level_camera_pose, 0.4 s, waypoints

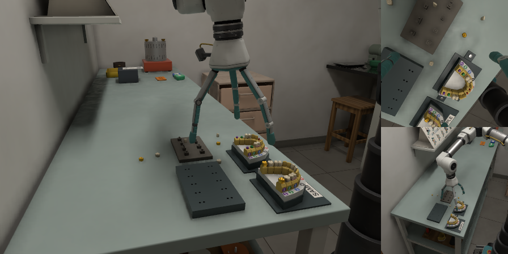R 95 230 579, 9 100 2, 96 -9 25, 175, tips 0 -96 200, 84 48 200, -84 49 199. Base. Camera 311, 0 36 93, 100 1 0
R524557395509600502596491525175t500500500i500500500m500500500 B500500500

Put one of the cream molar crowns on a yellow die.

R518559393503600501596497526157t500511500i489494499m511493500
